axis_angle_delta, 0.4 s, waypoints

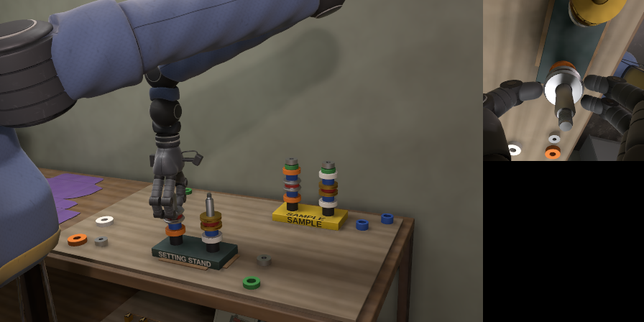R 551 -173 122, -2 0 -100, -98 -18 2, 52, tips 0 -39 161, 15 35 162, -15 35 162. Base. Camera -484 -818 612, 88 38 -29, 38 -92 -5

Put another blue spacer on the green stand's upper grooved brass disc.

position: 0.0 -0.1 0.8; rotation: 0.98 -0.10 -0.18 0.1; gripper: 5.3; thumb: 0.0 0.1 0.1; index: 0.0 0.2 0.2; middle: 0.0 0.2 0.2
base: 0.0 0.0 0.0
